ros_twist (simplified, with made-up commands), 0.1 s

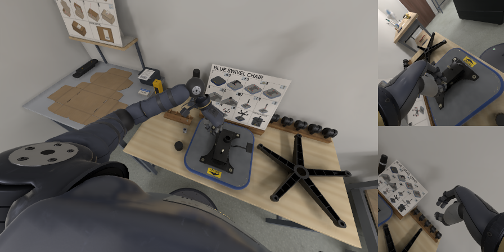R 510 -385 533, 32 11 -94, 88 32 34, 17, tips 15 31 124, 23 62 125, 6 63 125, -10 40 66, -21 39 60. L 438 38 220, 0 0 -100, 20 98 0, 4, tips 15 -37 124, 24 -57 126, 7 -56 125, -10 -40 63, -21 -39 57. Base. Head 21 57. Camera 116 25 728, 51 20 -84, 36 -93 0

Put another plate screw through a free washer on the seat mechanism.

right_twist: {linear: {x: 0.000, y: 0.000, z: 0.000}, angular: {x: 0.00, y: 0.00, z: 0.00}}
right_gripper: {position: 0.017}
right_thumb: {thumb_x: 0.000, thumb_y: 0.000, thumb_z: 0.000}
right_index: {index_x: 0.000, index_y: 0.000, index_z: 0.000}
right_middle: {middle_x: 0.000, middle_y: 0.000, middle_z: 0.000}
right_ring: {ring_x: 0.000, ring_y: 0.000, ring_z: 0.000}
right_little: {little_x: 0.000, little_y: 0.000, little_z: 0.000}
left_twist: {linear: {x: -0.080, y: -0.135, z: -0.010}, angular: {x: -0.03, y: -0.03, z: -0.69}}
left_gripper: {position: 0.001}
left_thumb: {thumb_x: 0.000, thumb_y: 0.000, thumb_z: 0.000}
left_index: {index_x: 0.000, index_y: 0.000, index_z: 0.000}
left_middle: {middle_x: 0.000, middle_y: 0.000, middle_z: 0.000}
left_ring: {ring_x: 0.000, ring_y: 0.000, ring_z: 0.000}
left_little: {little_x: 0.000, little_y: 0.000, little_z: 0.000}
cmd_vel: {linear: {x: 0.000, y: 0.000}, angular: {z: 0.00}}
head: {pan: 0.00, tilt: 0.00}
